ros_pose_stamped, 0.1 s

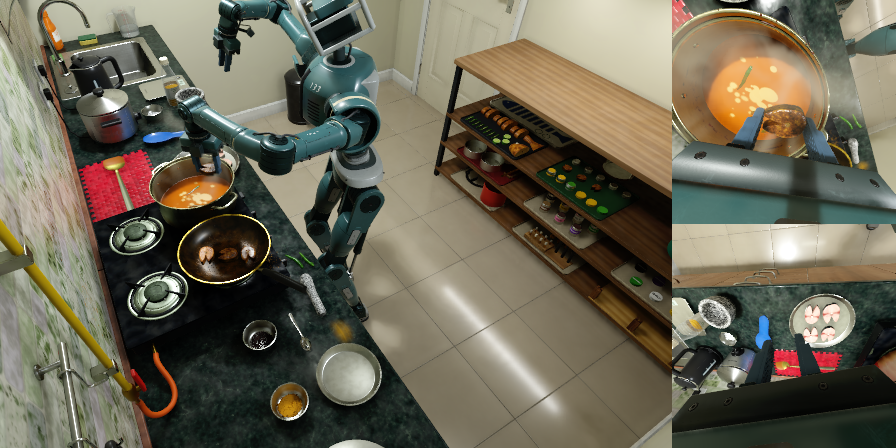R 384 -329 1206, 26 -9 -96, -40 89 -19, 30. L 488 170 1127, -1 0 -100, -90 44 1, 54. Base. Camera 383 1293 1992, -18 -67 -72, -97 26 0
right_pose: {position: {x: 0.3839, y: -0.3290, z: 1.2063}, orientation: {x: -0.218, y: 0.966, z: -0.071, w: 0.116}}
right_gripper: {position: 0.0299}
left_pose: {position: {x: 0.4881, y: 0.1700, z: 1.1270}, orientation: {x: 0.528, y: -0.849, z: -0.003, w: 0.002}}
left_gripper: {position: 0.0537}
base: {forward: 0.0000, left: 0.0000, turn_left: 0.000}

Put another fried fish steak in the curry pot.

right_pose: {position: {x: 0.3842, y: -0.3290, z: 1.2066}, orientation: {x: -0.218, y: 0.966, z: -0.071, w: 0.116}}
left_pose: {position: {x: 0.4902, y: 0.1422, z: 1.0910}, orientation: {x: 0.514, y: -0.858, z: 0.002, w: 0.000}}
left_gripper: {position: 0.0529}
base: {forward: -0.0002, left: 0.0002, turn_left: 0.000}
